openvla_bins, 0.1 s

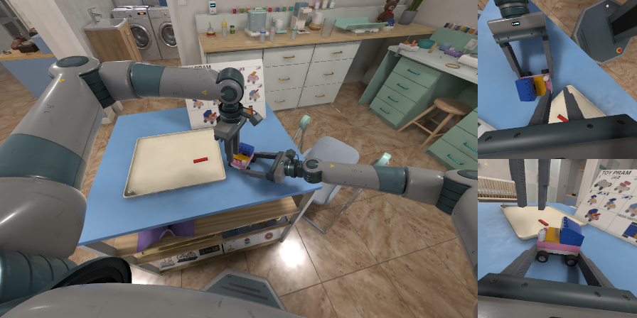R 42 17 724, -84 -10 54, 45 -67 58, 95. L -23 -15 620, 0 65 76, -46 68 -58, 30. Base. Head 12 49. Camera 1378, 0 -66 -75

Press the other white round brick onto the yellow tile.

128 128 128 128 128 128 169 107 132 125 128 128 128 59 128 128 128 128 128
